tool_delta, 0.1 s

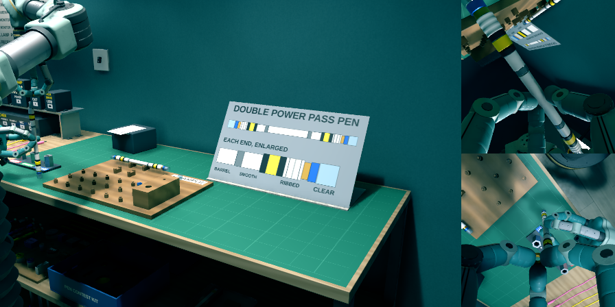R -543 200 1202, 0 100 0, -97 0 22, 7, tips 0 -12 132, 10 5 131, -10 5 132. L -569 329 1212, 100 -1 1, -1 0 100, 5, tips 0 16 147, 5 -6 143, -6 -6 144. Base. Camera 446, 0 29 96, 100 0 0

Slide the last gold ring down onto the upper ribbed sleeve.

R489523501500499518493t500505497i493496495m507496495 L503500500500501499495t500480489i486512489m515511489 B500500500
